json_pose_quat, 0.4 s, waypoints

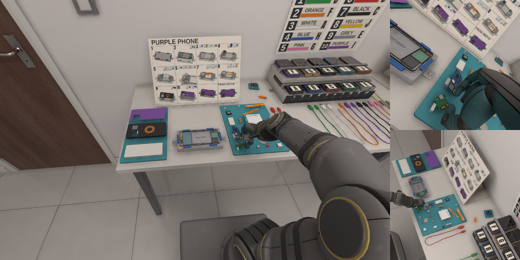R 403 -66 42, -3 18 -98, 100 -6 -4, 8, tips 14 24 90, 15 55 92, 5 36 62. Base. Head -5 48. Camera 18 152 557, 67 -6 -74, -9 -100 0
{"arm": {"position": [0.403, -0.066, 0.042], "rotation": [0.075, -0.726, -0.681, -0.049], "gripper": 0.008, "thumb": [0.014, 0.024, 0.090], "index": [0.015, 0.055, 0.092], "middle": [0.005, 0.036, 0.062]}, "base": [0.000, 0.000, 0.000], "head": [-0.086, 0.838]}

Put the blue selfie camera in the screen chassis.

{"arm": {"position": [0.396, -0.098, 0.034], "rotation": [0.077, -0.726, -0.682, -0.048], "middle": [0.005, 0.036, 0.063]}, "base": [0.000, 0.000, -0.001], "head": [-0.088, 0.837]}
